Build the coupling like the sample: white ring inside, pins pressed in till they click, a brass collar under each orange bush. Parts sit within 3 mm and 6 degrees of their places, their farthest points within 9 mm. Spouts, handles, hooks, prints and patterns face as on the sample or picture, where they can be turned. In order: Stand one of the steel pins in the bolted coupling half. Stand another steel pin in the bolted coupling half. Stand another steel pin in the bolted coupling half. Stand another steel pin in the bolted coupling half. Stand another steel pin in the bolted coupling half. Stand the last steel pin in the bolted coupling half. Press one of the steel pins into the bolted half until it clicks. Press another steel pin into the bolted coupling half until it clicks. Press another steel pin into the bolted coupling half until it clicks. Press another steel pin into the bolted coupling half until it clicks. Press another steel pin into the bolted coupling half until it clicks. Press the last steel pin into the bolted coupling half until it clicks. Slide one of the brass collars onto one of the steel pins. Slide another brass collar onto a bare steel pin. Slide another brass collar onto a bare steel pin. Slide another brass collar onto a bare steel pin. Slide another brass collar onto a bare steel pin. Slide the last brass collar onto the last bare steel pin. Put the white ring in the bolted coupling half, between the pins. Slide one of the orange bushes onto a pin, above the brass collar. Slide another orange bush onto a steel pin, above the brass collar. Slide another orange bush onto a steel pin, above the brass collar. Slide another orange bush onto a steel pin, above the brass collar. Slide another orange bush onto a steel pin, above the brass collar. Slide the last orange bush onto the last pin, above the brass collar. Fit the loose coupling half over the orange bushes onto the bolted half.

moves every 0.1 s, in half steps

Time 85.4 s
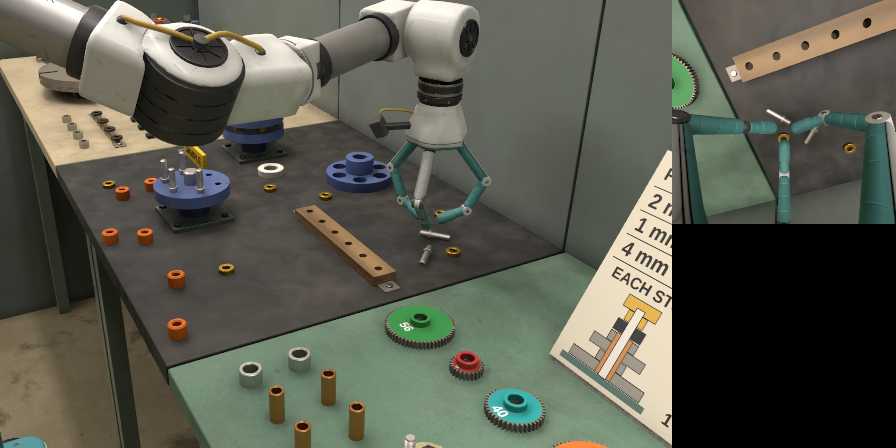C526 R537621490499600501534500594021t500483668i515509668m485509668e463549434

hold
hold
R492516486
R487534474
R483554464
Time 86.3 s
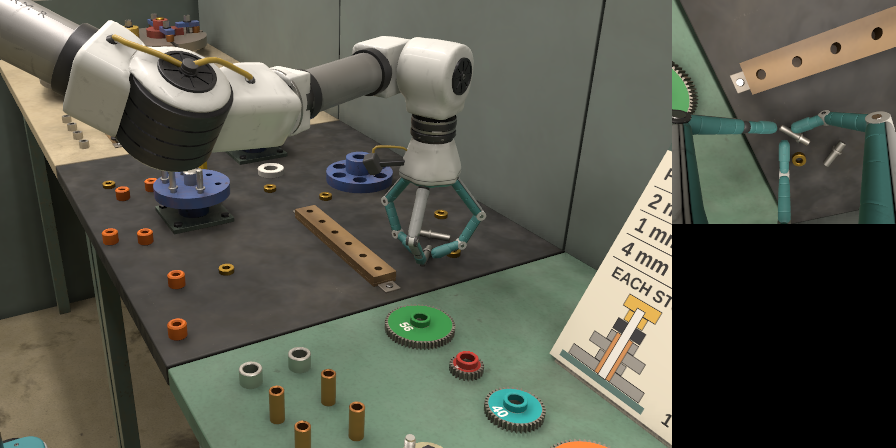C526 R535631484500600500534500594021t500483668i515509668m485509668e461554429

hold
hold
Rt500502501i498498500m502498500
Rt500504501i496497500m504497500
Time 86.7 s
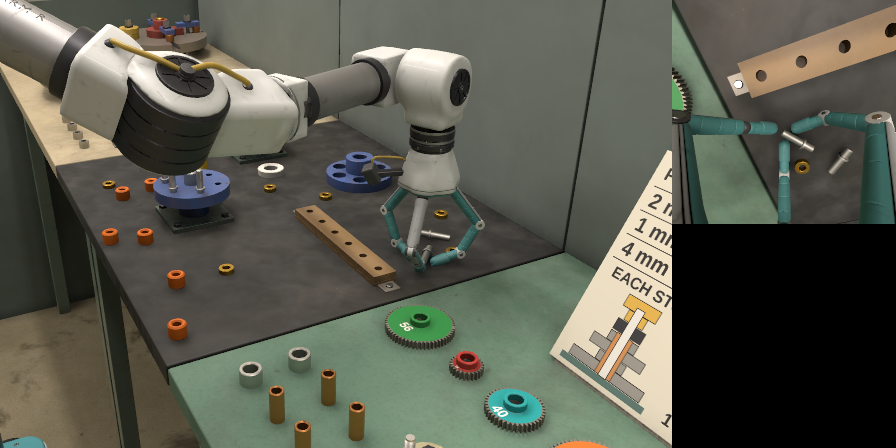C526 R535634483500600500534500594021t500484667i515509668m485509668e460555429

Rt500504501i496497500m504497500
R496502503t500504501i496498500m504498500
Rt500501501i499500500m501500500
Rt500501499i497499498m503499498
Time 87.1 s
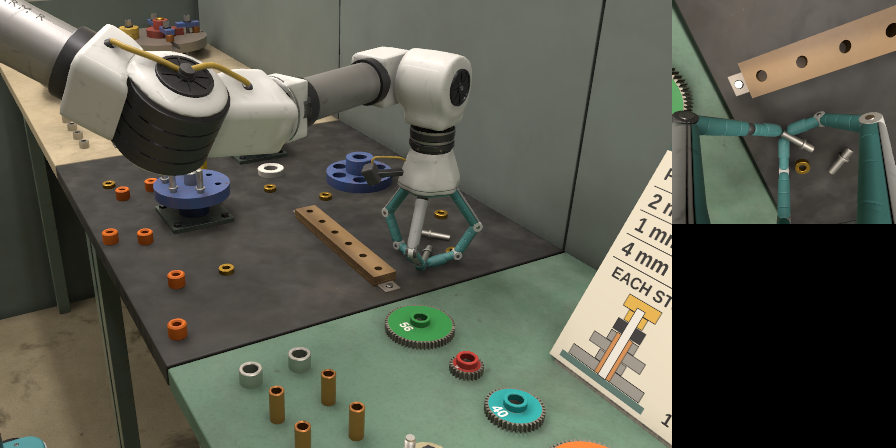C526 R535634483500600500534500594010t500490667i510506668m490506668e460555429

Rt500502498i495497497m505497497
Rt500504498i493496496m507496496
hold
Ri494498497
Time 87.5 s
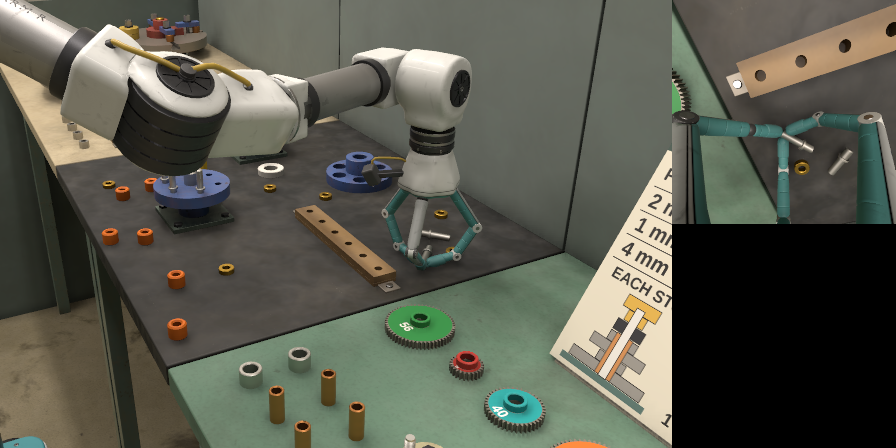C526 R535635483500600500534500594006t500491665i509504666m491504666e460555429

Rm506498497
hold
Rt500502499
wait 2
R495472502
R487448507
R461424524e505482473
R431418542
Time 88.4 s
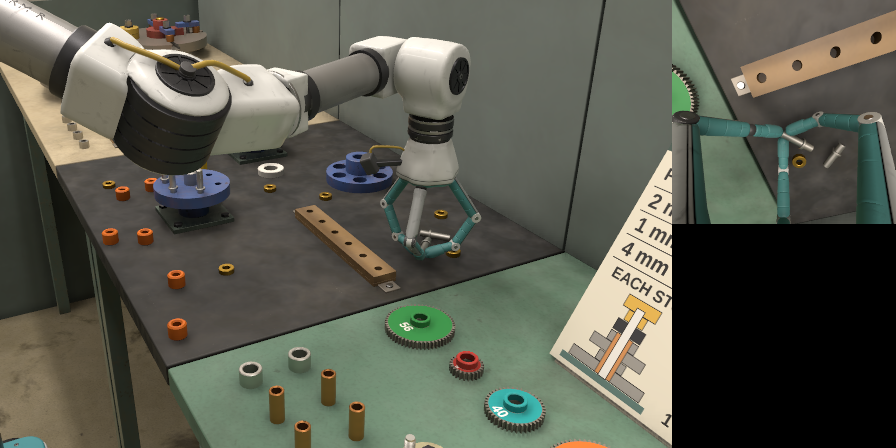C526 R533629484500600500534500594006t500491665i509504666m491504666e460554427

R419430552
R424446547
R449468531
hold
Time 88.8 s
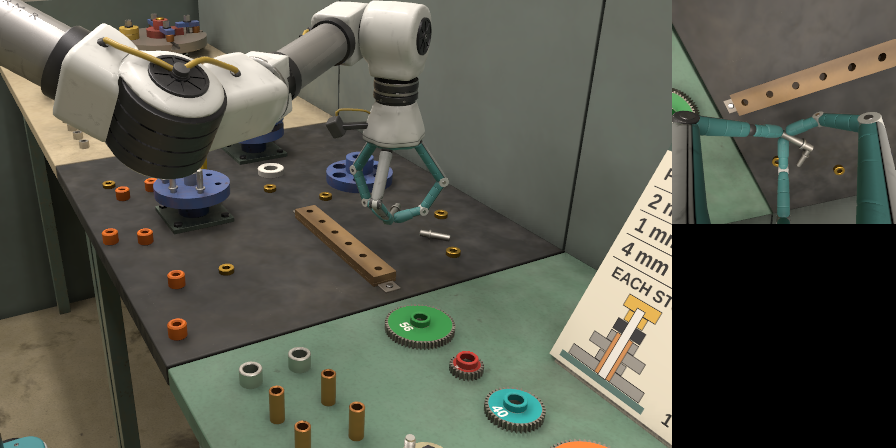C526 R522620492501600500534500594006t500491665i509504666m491504666e460553423

hold
R495496502
hold
hold
Rm506499497 B500497503
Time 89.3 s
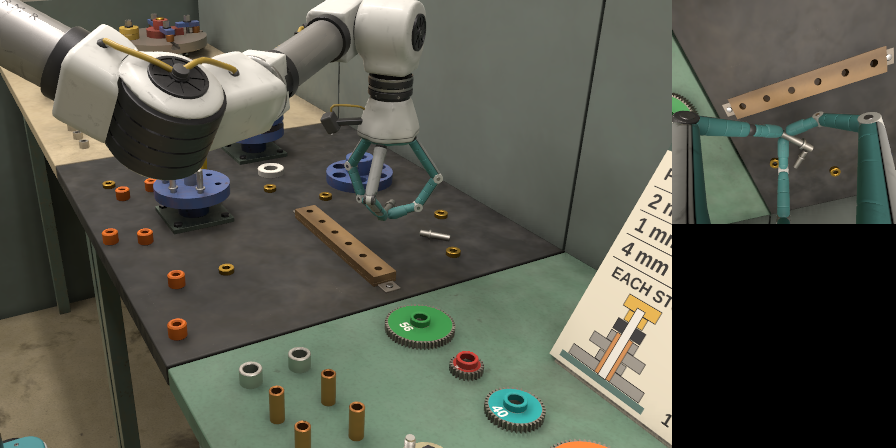C526 R521620492500600500534500594006t500491665i509504666m491504666e460554423

B501487512
B502473524
B503458536
B504447545
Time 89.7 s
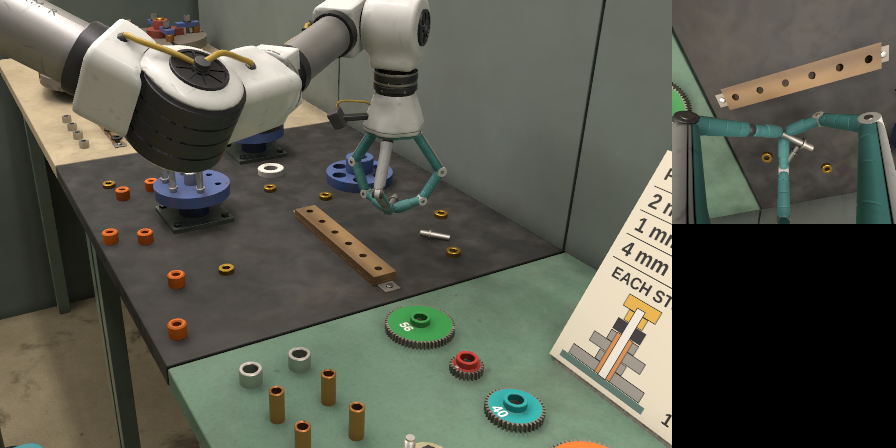C526 R524619496500600499528500596006t500491665i509504666m491505666e468554422

B505441551
B506440553
B506443552
Ri493499497 B505450547
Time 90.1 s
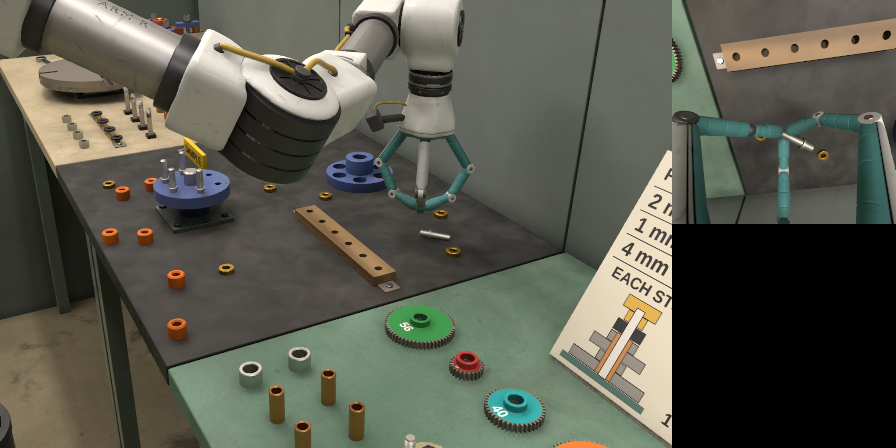C526 R536620500500600500514500599006t500491665i509504666m491505666e490554420

B503460538
B502473525
Ri494498497 B501487512
hold
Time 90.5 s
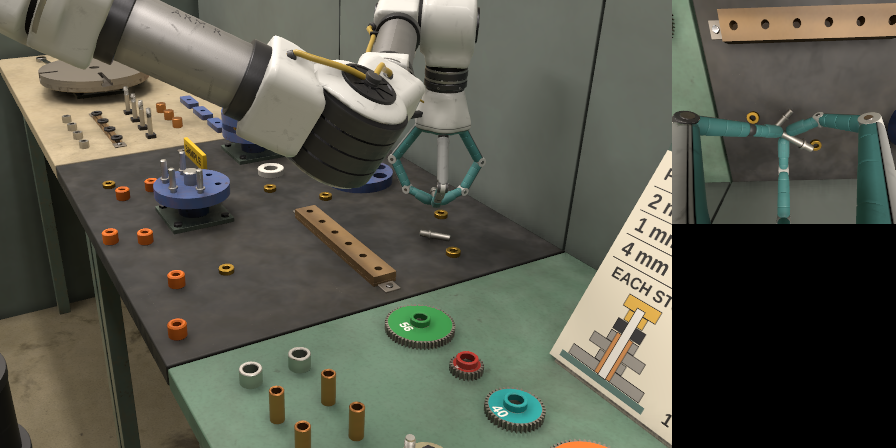C526 R541620505500600500506500600006t500492665i509505666m491505666e501554423

hold
hold
hold
hold
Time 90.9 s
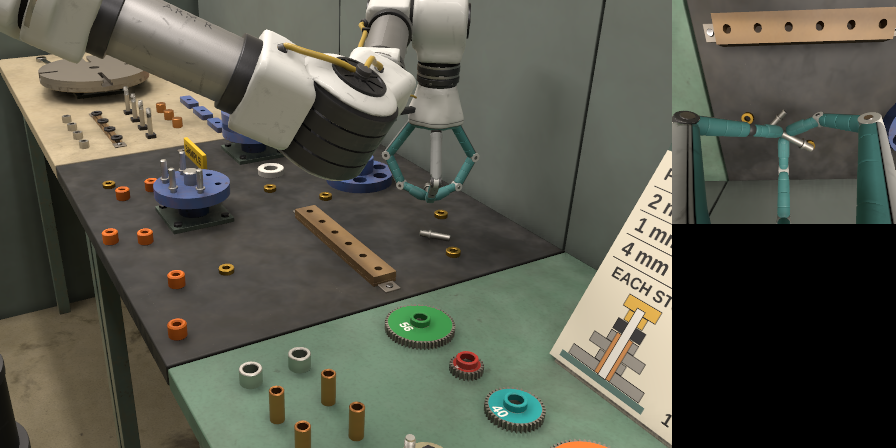C526 R539619507500600500506500600006t500492665i509505666m491505666e501554423

hold
hold
hold
hold
